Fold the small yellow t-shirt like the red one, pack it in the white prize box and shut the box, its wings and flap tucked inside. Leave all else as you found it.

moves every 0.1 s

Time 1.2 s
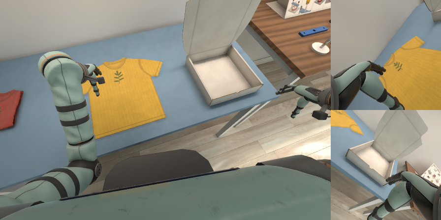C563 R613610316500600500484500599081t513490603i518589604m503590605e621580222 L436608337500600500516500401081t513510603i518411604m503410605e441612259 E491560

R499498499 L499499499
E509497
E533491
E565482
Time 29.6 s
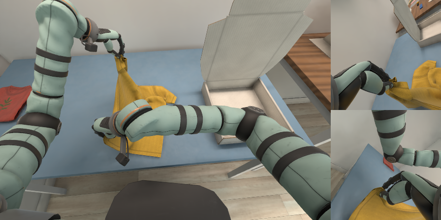C556 R455600296482598506408481535000t515538602i519551606m501548605e555580294 L457576365507599509440512421000t516464603i518452605m507454604e413584295 E505550

R484516501500501499500 L486516501499500501500
R484515502500501499500 L486517501498500502500
R484515502500501499500 L485518502498500502500
R485516501500501500500 L486518502498500502500
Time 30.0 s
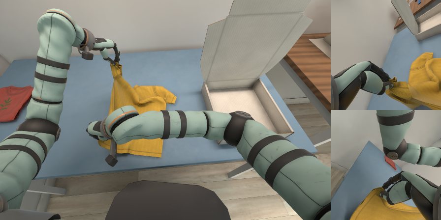C556 R446609297485599506408483536000t515538602i519551606m501548605e547582292 L449586366505600506440508421000t516464603i518452605m507454604e412587292 E505550

R485516501500501500500e487499498 L486518501498500502500
R486515501500501499500e486491503 L486518501498500502500
R486515502500501499500e486488504 L487518501498500502500
R487515502e485487503 L488518501
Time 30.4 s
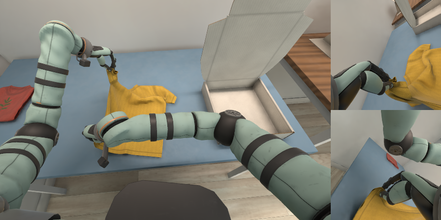C556 R441615298486599506409485538000t515538602i519551606m501548605e541579292 L444594367503600503439504421000t516464603i518452605m507454604e410589289 E505550

R488513501500501499500e486487502 L488517501499500502500
R489512501e486488501 L489515501498500502500
R492509501e489491501 L492512500
R495506500499500500500e492493501 L495507499
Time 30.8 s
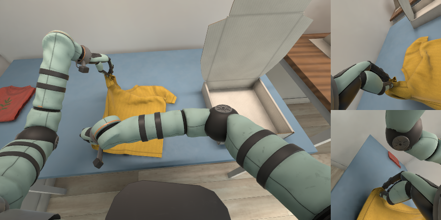C556 R435622299487599506409486539000t515538602i519551606m501548605e535575292 L438602368501600500439501421000t516464603i518452605m507454604e410591287 E505550

Re496496500 L498503499
L500499499500500501500
hold
hold
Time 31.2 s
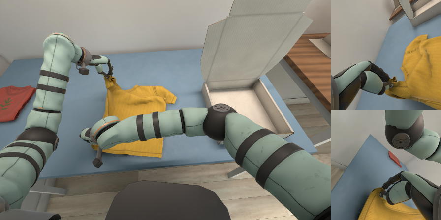C556 R434624300487599505409487539000t515538602i519551606m501548605e534574292 L437604368500600500439500421000t516464603i518452605m507454604e410592287 E505550

hold
R500499499e498496501 L497500499499498499500
R499500499e496493502 L492503500498495497500
R498500500e495493502 L487507500498493495500
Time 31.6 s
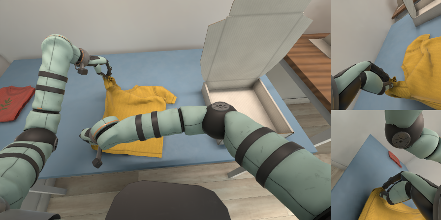C556 R434624300487599505409486539000t515538602i519551606m501548605e534572293 L435605368503600498443500418000t516464603i518452605m507454604e410592286 E505550

R497500500e494493501 L483510500497491494500
R497501500e493493501 L480511501497489493500
R497501500e493492500 L479512501496488492500
R497501500e493493500 L481514500496488492500
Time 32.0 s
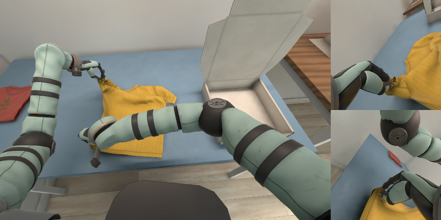C556 R432625300487599505409487539000t515538602i519551606m501548605e532569293 L426611369516599494458501409000t515464603i518452605m507454604e408593283 E505550

R497501500e493494500 L482514500496488492500
R498502500e494497499 L483515500497488492500
R498501500 L484514500498487492500
R499501500 L485515499498487492500
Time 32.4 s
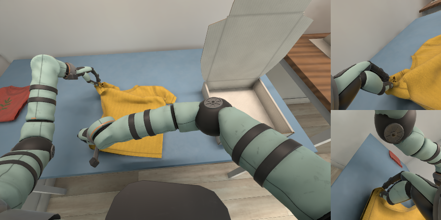C556 R430627301487599505409487539000t515538602i519551606m501548605e529568293 L419618369530595494476501403000t515464603i518452605m507454604e407595280 E505550

R499502500 L486516498499488492500
R499502499 L487516498499488492500
R499501499 L488516498499488492500
R499501500 L490516498499489492500
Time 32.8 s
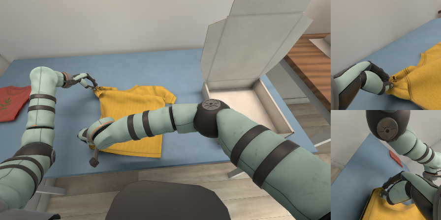C556 R430628301487599505409487539000t515538602i519551606m501548605e528568292 L413626369543590498494501400000t515464603i518452605m507454604e408598277 E505550

R499501499 L491515498499490492500
R500500499 L494511498500492494500
L497507498500494497500
R501499499 L499503498
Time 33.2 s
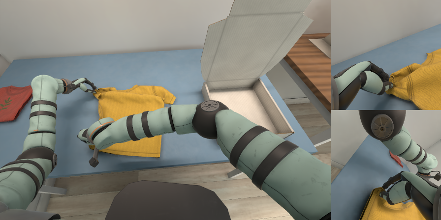C556 R429629301487599505409487539000t515538602i519551606m501548605e528569292 L411631369550587502504500400000t515464603i518452605m507454604e409601275 E505550

L500499499500499500500
hold
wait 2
L500498499
Lt502474486i499520490m497509496
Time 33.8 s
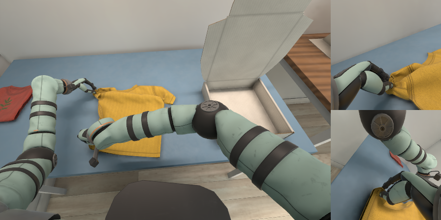C556 R429629301487599505409486539000t515538602i519551606m501548605e528569292 L411631369550587502505500400000t515464603i518452605m507454604e408601274 E505550

L499497499t499493497i499507497m497502499
Lt498505501i500499500m497498501
L499498499t498512501i501493500m498492501
L499498499t498508501i501497500m498496500
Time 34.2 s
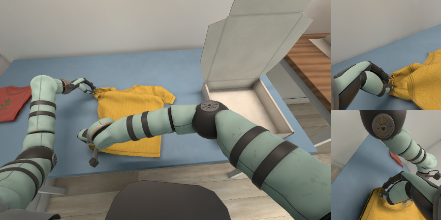C556 R429629301487599505409486539000t515538602i519551606m501548605e528569292 L410631369550587503505500400009t513471604i517449605m504450605e408600275 E505550

Lt498511501i501493500m499492500
L500498498t500503500i500498500m500498500
L499498498t500506500i500493500m500493500
Lt500506500i500494500m500494500
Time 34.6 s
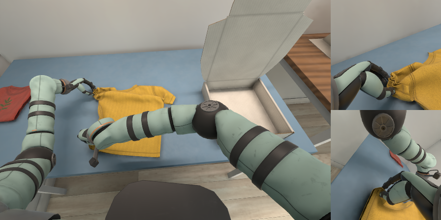C556 R429629301487599505409486539000t515538602i519551606m501548605e528569292 L409631369550587503505500400019t513477605i518445605m503445605e408600274 E505550

L500498499t500505500
Li500497500
hold
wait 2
L500489499500501501500
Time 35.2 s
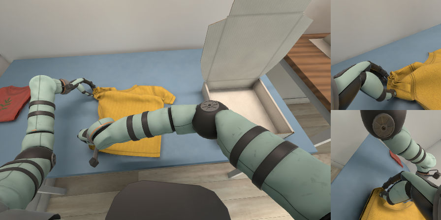C556 R429629301487599505409486539000t515538602i519551606m501548605e528569292 L409631369550587503505500400030t512482605i518439605m503440605e408600275 E505550

L499480500500503503500e498495506
L500472500500506505500
L501469501500508507500i500501500
L504475502501509508500
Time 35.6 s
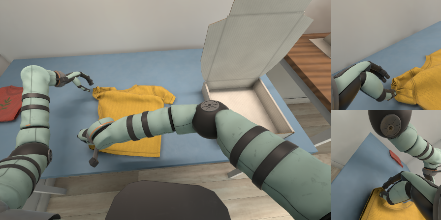C556 R429629301487599505409487539000t515538602i519551606m501548605e528569292 L408622369545590500498500400030t512482605i518439605m503440605e405597277 E505550

L509486502502511508500t500499500i499500500
L520491503502512508500i500501500m500501500
L528493504502512509500t500498500i500502500m500502500
L536494504502513508500t501494499i500504499
